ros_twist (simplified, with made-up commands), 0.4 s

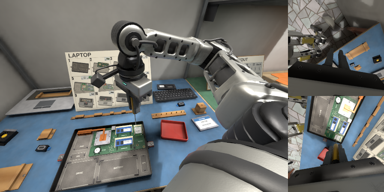R 322 -187 168, 0 -1 -100, 100 8 0, 16. L 289 289 196, 0 0 -100, 99 16 0, 16. Base. Head -39 39. Camera 107 -54 422, 60 -49 -63, -63 -78 0

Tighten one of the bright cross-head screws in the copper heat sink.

right_twist: {linear: {x: 0.034, y: 0.102, z: -0.034}, angular: {x: 0.00, y: 0.01, z: 2.05}}
right_gripper: {position: 0.000}
left_twist: {linear: {x: 0.000, y: 0.000, z: 0.000}, angular: {x: 0.00, y: 0.00, z: 0.00}}
left_gripper: {position: 0.016}
cmd_vel: {linear: {x: 0.000, y: 0.000}, angular: {z: 0.000}}
head: {pan: 0.00, tilt: 0.00}
